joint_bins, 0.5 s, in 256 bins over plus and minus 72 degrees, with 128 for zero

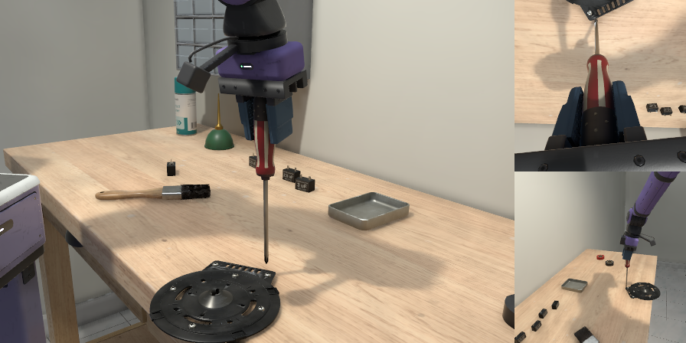R joints -47 31 -41 114 45 42 96, 774 103 205, 11 17 -98, -88 47 -2, 27. Camera 836 -495 331, -12 95 -29, 99 13 1

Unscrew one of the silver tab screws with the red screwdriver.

130 129 128 128 128 128 126 48
